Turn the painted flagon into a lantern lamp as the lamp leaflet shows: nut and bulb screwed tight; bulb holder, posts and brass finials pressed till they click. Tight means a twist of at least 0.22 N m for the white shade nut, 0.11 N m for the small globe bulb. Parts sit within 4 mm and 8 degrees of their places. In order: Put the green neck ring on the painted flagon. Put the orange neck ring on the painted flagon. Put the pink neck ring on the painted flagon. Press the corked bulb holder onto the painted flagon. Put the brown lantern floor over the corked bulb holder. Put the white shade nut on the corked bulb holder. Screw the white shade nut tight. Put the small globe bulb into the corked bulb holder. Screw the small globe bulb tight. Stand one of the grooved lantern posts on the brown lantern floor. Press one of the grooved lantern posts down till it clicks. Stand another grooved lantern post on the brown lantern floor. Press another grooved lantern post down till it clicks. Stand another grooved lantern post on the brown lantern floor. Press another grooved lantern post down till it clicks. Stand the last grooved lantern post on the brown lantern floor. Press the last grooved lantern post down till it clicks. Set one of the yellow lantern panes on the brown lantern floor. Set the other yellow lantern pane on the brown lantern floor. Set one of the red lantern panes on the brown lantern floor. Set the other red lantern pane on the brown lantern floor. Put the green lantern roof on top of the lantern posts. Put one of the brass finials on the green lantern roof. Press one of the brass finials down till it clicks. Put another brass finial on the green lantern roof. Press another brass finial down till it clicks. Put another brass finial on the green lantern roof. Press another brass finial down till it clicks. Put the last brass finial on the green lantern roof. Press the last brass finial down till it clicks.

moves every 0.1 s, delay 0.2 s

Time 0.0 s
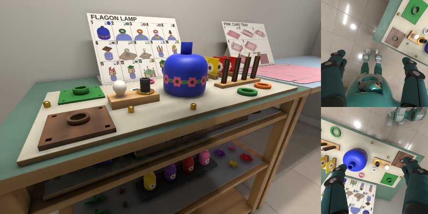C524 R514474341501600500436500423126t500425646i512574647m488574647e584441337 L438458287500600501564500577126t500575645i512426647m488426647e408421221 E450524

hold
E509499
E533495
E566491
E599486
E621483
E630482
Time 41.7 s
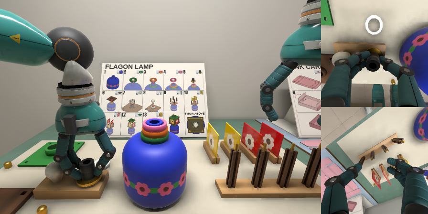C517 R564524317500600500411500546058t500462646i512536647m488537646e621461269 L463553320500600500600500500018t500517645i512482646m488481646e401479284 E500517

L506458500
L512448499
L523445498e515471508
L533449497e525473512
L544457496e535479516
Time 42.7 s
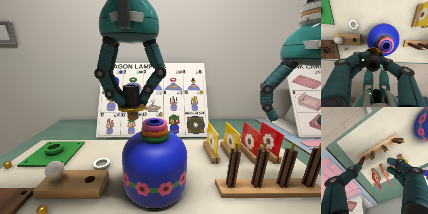C517 R564524317500600500411500546058t500462646i512536647m488537646e621461269 L492514317500600500600500500018t500517645i512482646m488481646e419459292 E500517

L506505499
hold
hold
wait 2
L499500506
L499501512
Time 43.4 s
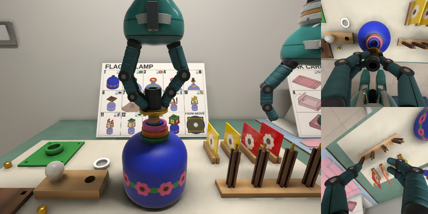C517 R564524317500600500411500546058t500462646i512536647m488537646e621461269 L499515317500600500600500500018t500517645i512482646m488481646e427459295 E500517

L500502514
L500502512
L500502509
L501503505
L501505502
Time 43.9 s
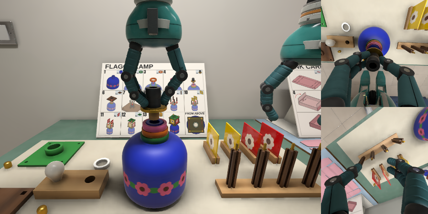C517 R564524317500600500411500546058t500462646i512536647m488537646e621461269 L498516322501600500600499500018t500517645i512482646m488481646e429460295 E500517

L500508500
L500512500
L500513500
L500508500
hold
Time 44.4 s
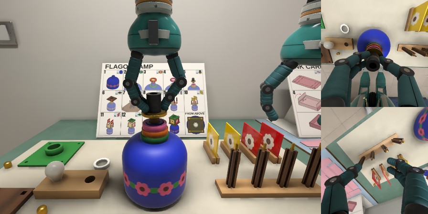C517 R564524317500600500411500546058t500462646i512536647m488537646e621461269 L499519323501600500600499500018t500517645i512482646m488481646e429462295 E500517

L500500500
hold
hold
L500502500
L500505500
L500506500
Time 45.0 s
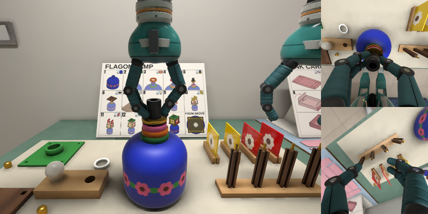C517 R564524317500600500411500546058t500462646i512536647m488537646e621461269 L499522323501600500600499500018t500517645i512482646m488481646e429463295 E500517

L500508500
L500510500
L499512500
L499513500
hold
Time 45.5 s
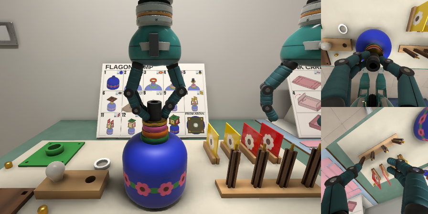C517 R564524317500600500411500546058t500462646i512536647m488537646e621461269 L499523324501600501600499500018t500517645i512482646m488481646e429464296 E500517

hold
L499506500t500490496i500508498m500509498
L499501500t500501500i500501500m500501500
L499500500t500502500i500498500m500498500
L500500500t500502500i500497500m500497500
Lt500502500i500496500m500496500
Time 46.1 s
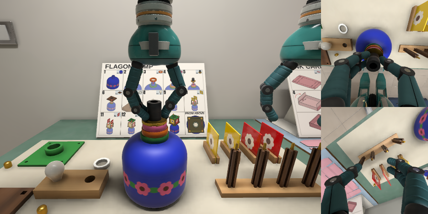C517 R564524317500600499411500546058t500462646i512536647m488537646e621461269 L498523323500600500600500500020t500519645i512482646m488481646e429464295 E500517

L500498500
L500490500m500499500
L500480500t500502500
L500474500t500503500i500499500
L500474500
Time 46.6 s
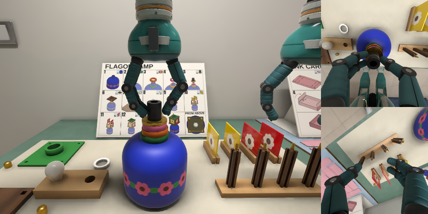C517 R564523317500600500411500546058t500462646i512536647m488537646e621461269 L499520323501600500600499500027t500521645i512478646m488477646e429463295 E500517

L500483500
Li500499501m500500501
hold
Lt500501500
Lt500501501m500499500
Lt500508503i500493502m500492502
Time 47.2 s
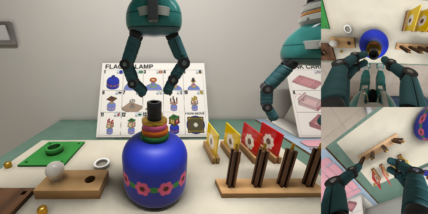C517 R564524317500600500411500546058t500462646i512536647m488537646e621461269 L498511323501600500600499500031t500524645i512476647m488477647e429458295 E500517

Lt500521505i500477504m500476504
Lt500540502i500460502m500460502
Lt500539499i500459498m500459498
Lt500531496i500469496m500470496
Lt500517496i500484496m500484496
Lt500509497
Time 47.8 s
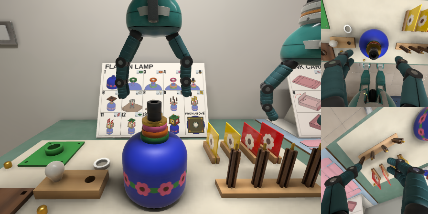C517 R564524317500600500411500546058t500462646i512536647m488537646e621461269 L498511323501600500600499500110t500564649i512437650m488437650e430458295 E500517

hold
L499499500t500497500i500503500m500503500
L493491499t500488500i500512500m500512500
L484484496t500488500
L467488492t500489499i500510499m500510499
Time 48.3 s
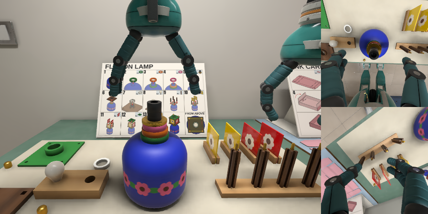C517 R564524317500600500411500546058t500462646i512536647m488537646e621461269 L498510323501600500600499500126t500574646i512429647m488428647e429458295 E500517

L451497488t500493499i500510499m500510499
L443507486t500494500i500511500m500511500
L441514486t500494500i500512500m500512500e447502476
L442519486t500494500i500512498m500512498
L444522486500500501500t500493500i500512495m500512495
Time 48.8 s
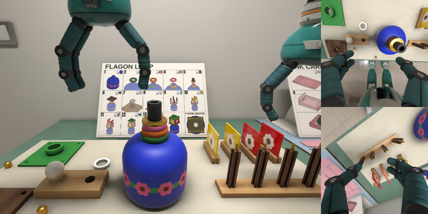C517 R564524317500600500411500546058t500462646i512536647m488537646e621461269 L476508317501600501600499500095t500558646i512447647m488446647e410456289 E500517

L445527486t500492500i500512489m500513489
L446530486499500501500t500491500i500512486m500512486
L448533487t500491496i500504493m500504493
L451536488t500491493i500504494m500503494
L454541488t500491489m500502497
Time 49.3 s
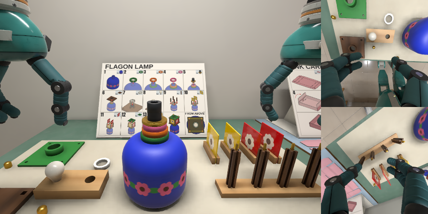C517 R564524317500600500411500546058t500462646i512536647m488537646e621461269 L445522310500600500600500500064t500547646i512466635m488467635e385460272 E500517

L458544489t500491488
L465548491t500496494m500501499e487508480
L473550493t500498496
L483542496t500498497
L493531497t500498501i500502499m500502499
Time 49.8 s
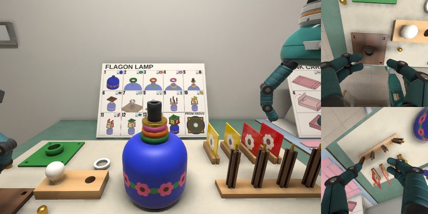C517 R564524317500600500411500546058t500462646i512536647m488537646e621461269 L423547304499600500600501500049t500535632i512469631m488469631e373465256 E500517

L498516499t500500501i500500499m500499500
Lt500499499m500499500
Li500499500m500499500
hold
hold
L500508499
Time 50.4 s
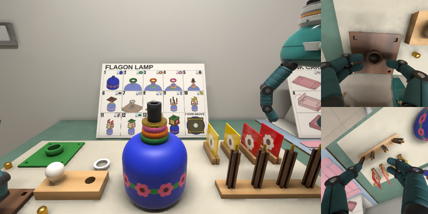C517 R564524317500600500411500546058t500462646i512536647m488537646e621461269 L420558303499600500600501500047t500532630i512469630m488469630e372470255 E500517

L500516498501500501500
L500516498
L499511499
L500506500
L500502500
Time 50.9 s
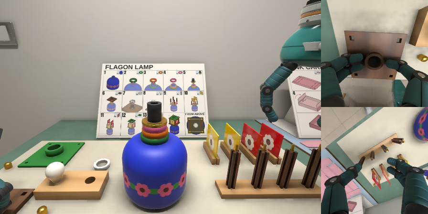C517 R564524317500600500411500546058t500462646i512536647m488537646e621461269 L420563303498600501600502500046t500532630i512469630m488469630e372473256 E500517

hold
hold
L500500500500500499500t500493500i500505500m500505500
hold
L500500500500500499500
Lt500501500i500505500m500505500
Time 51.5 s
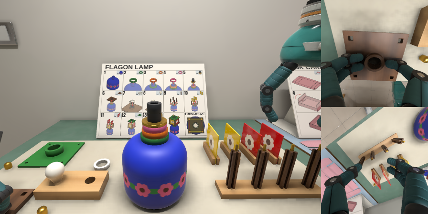C517 R564524317500600500411500546058t500462646i512536647m488537646e621461269 L420564303499600501600501500042t500529629i512471630m488470630e372474256 E500517

Lt500501500i500501500m500501500
Lt500497498i500503499m500503499
Lt500492497i500504498m500504498
Lt500492497i500505498m500505498
Lt500492497i500506498m500507498
L500498500t500494498m500506499
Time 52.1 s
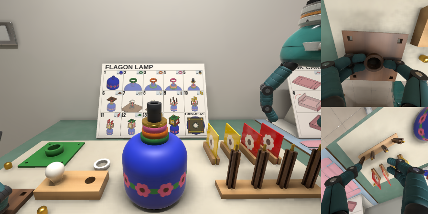C517 R564524317500600500411500546058t500462646i512536647m488537646e621461269 L420564303500600501600500500035t500526629i512475630m488474630e372473255 E500517

L500489500t500495499i500504499m500505499
L501478501
L505463502t500495498
L509451503
L516445505500499500500t500493497i500505498m500506498e503477503
L523445507i500506498e508480511
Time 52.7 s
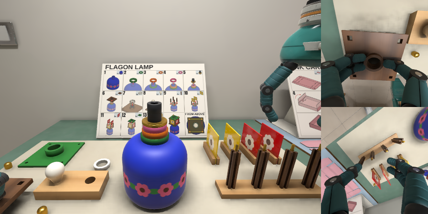C517 R564524317500600500411500546058t500462646i512536647m488537646e621461269 L421555303500600501600500500035t500526629i512475630m488474630e371469254 E500517

L532449509t500492497m500507497
L538453510499499500500i500507498m500508497
L545460512t500492497
L549466513
L553473514500499501500
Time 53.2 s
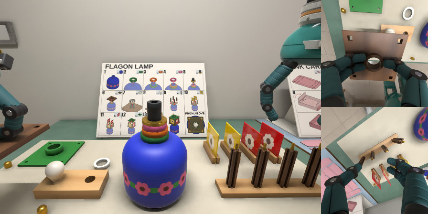C517 R564524317500600500411500546058t500462646i512536647m488537646e621461269 L435526307500600501600500502034t500526629i512475630m488474630e376460261 E500517

L555478515e543495539
L557484514500499500500e547494536
L559488515e549494532
L559494515500499500500
L558497515
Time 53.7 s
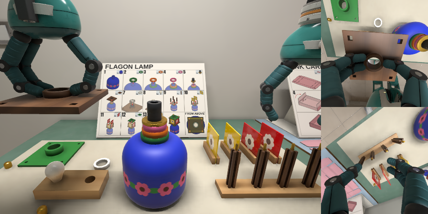C517 R564524317500600500411500546058t500462646i512536647m488537646e621461269 L463512314499600501600501503034t500526629i512475630m488474630e397457281 E500517

L554502514
L547505512
L532507508
L518507504501499499500
L507504502
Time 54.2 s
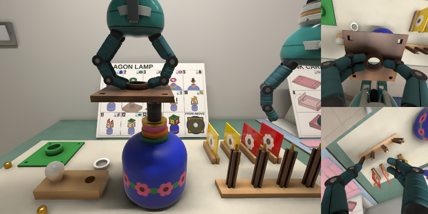C517 R564524317500600500411500546058t500462646i512536647m488537646e621461269 L493512322499600500600501504034t500526629i512475630m488474630e425458294 E500517

hold
hold
hold
hold
L500501500
L501501500499498499500
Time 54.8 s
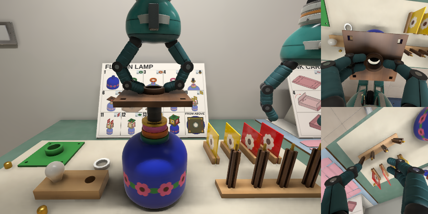C517 R564524317500600500411500546058t500462646i512536647m488537646e621461269 L498514323500600501600500505034t500526629i512475630m488474630e429459295 E500517

L501502500
L500503500
L500506500
L500509500
L500514500
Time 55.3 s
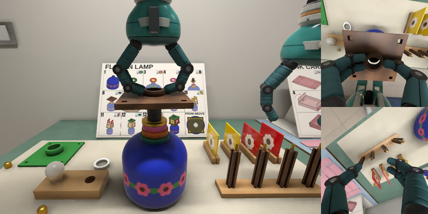C517 R564524317500600500411500546058t500462646i512536647m488537646e621461269 L498515323501600500600499507034t500526629i512475630m488474630e429460295 E500517

L500518500
L500518500
L500516500
L500509500
hold
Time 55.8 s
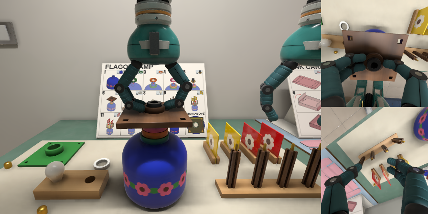C517 R564524317500600500411500546058t500462646i512536647m488537646e621461269 L498523323500600500600500507034t500526629i512475630m488474630e429464295 E500517

hold
Lt500496499i500503499m500504499
L500499500t500499500i500501500m500501500
Lt500502500i500498500m500499500
L500497500t500503500i500497500m500497500
L500490500t500504500i500496500m500496500
L498480501500499500500t500504500i500496500m500496500
L490473504
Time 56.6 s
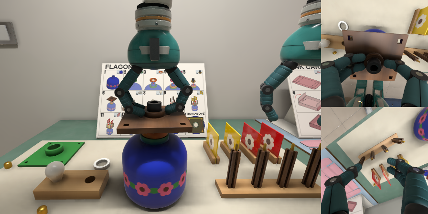C517 R564524317500600500411500546058t500462646i512536647m488537646e621461269 L498524323501600500600499507038t500528630i512474630m488473631e429465295 E500517

L479472509500499501500i500498500
L464481516500498501500
L451494521500498500500i500499500
L445510523500498500500
L447522522500498500500
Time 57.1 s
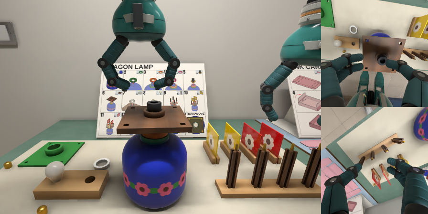C517 R564524317500600500411500546058t500462646i512536647m488537646e621461269 L489512327500600500600500509046t500532630i512470630m488469631e423459293 E500517

L456535519500498501500
L467544514500498501500
L482552508500498501500
L493557503
L500560500501498500500
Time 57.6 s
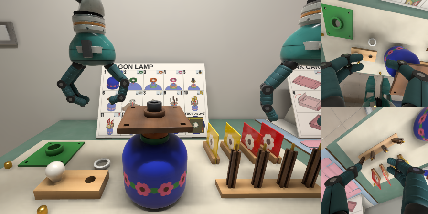C517 R564524317500600500411500546058t500462646i512536647m488537646e621461269 L464526337500600499599500513046t500532630i512469630m488469631e408466289 E500517

L501558499501498500500e505526500
L500547499
L500532499
L500517499
hold
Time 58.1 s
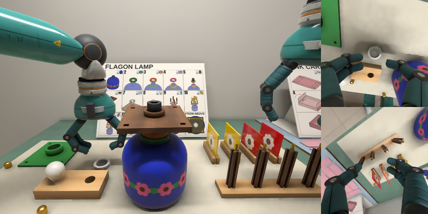C517 R564524317500600500411500546058t500462646i512536647m488537646e621461269 L462556338499600500599501516046t500532630i512469630m488469631e410480289 E500517

hold
hold
hold
L500508501
L500515501
L500516501
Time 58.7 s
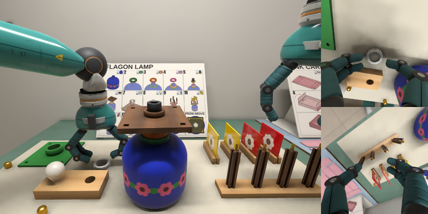C517 R564524317500600500411500546058t500462646i512536647m488537646e621461269 L462560338499600500599501516046t500532630i512469630m488469631e411483289 E500517

L501511501500500500500
L501506500
hold
hold
L499500500t500493500i500505500m500505500
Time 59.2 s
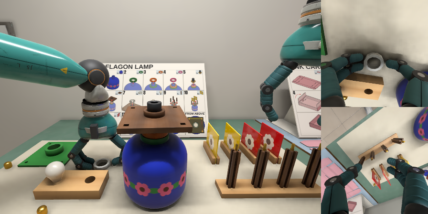C517 R564524317500600500411500546058t500462646i512536647m488537646e621461269 L462566339499600500599501516046t500532629i512469630m488469631e412486289 E500517

hold
Lm500505500
Lt500497500i500505500m500505500
Lt500503500i500505500m500500499
Lt500501499i500501499m500501499
Lt500497498i500502499m500503499
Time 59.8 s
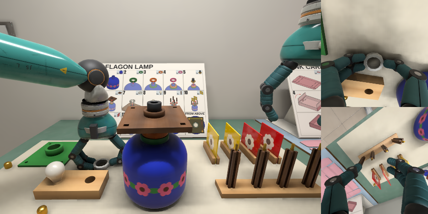C517 R564524317500600500411500546058t500462646i512536647m488537646e621461269 L462566338499600500599501516035t500527630i512475631m488474631e412486289 E500517

Lt500493497i500503498m500505498
Lt500496499i500501500m500503500
L500498500i500502499m500503499
L500493500t500497499
L500487500500498500500t500495499i500504499m500506499
L501479500500490500500
